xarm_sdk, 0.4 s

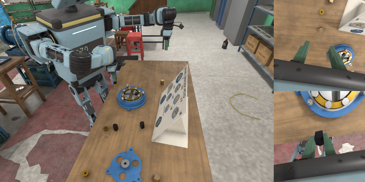R 222 66 134, 0 0 -100, 56 -83 0, 21. L 459 378 318, -1 0 -100, 38 -93 0, 50. Base. Camera 971 -531 745, -53 58 -62, 77 63 -6
right.set_servo_cartesian([222.0, 66.3, 134.3, -180.0, -0.3, 34.3])
right.set_gripper_position(164)
left.set_servo_cartesian([459.3, 378.4, 318.2, 180.0, 0.4, 22.3])
left.set_gripper_position(388)
base.move(0.0, 0.0, 0.0)

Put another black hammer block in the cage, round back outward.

right.set_servo_cartesian([320.8, 59.1, 124.0, -179.8, 0.1, 31.1])
right.set_gripper_position(3)
left.set_servo_cartesian([459.6, 378.3, 318.4, 180.0, 0.4, 22.3])
base.move(0.0, -0.2, 0.0)
